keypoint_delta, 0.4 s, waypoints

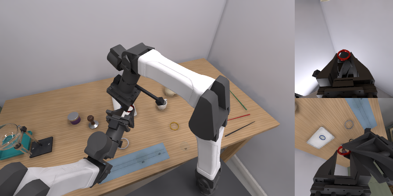R -76 466 391, -37 92 12, -45 -6 -89, 39. L -77 478 382, 30 -23 93, -95 -2 31, 40. Camera 747, 0 73 69, 100 0 0

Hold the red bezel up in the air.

R500500500507501514494499487 L500500500503500499495500502
